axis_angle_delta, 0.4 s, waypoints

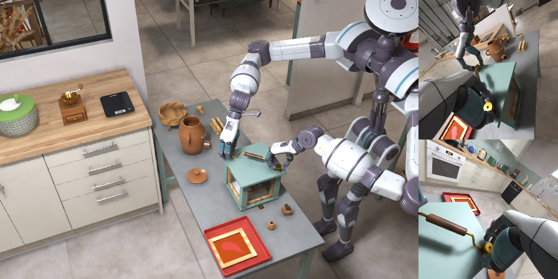R 734 -79 226, 0 -1 -100, 81 58 -1, 34, tips 21 31 153, 33 85 154, 9 85 154. L 562 92 226, 1 2 -100, -72 70 1, 17, tips 21 -40 153, 34 -78 154, 8 -77 154. Base. Camera 1320 1166 1514, -27 -70 -66, -93 37 -1

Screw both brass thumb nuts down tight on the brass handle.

right position: 0.1 0.0 0.0; rotation: 0.03 0.01 1.00 31.3; gripper: 3.5; thumb: -0.1 0.0 0.0; index: 0.0 0.1 0.0; middle: 0.0 0.1 0.0
left position: 0.0 0.0 0.1; rotation: -0.01 0.01 -1.00 31.7; gripper: 0.3; thumb: 0.2 -2.1 -0.6; index: -0.2 1.2 -0.4; middle: 0.0 1.0 -0.4
base: 0.0 0.0 0.0
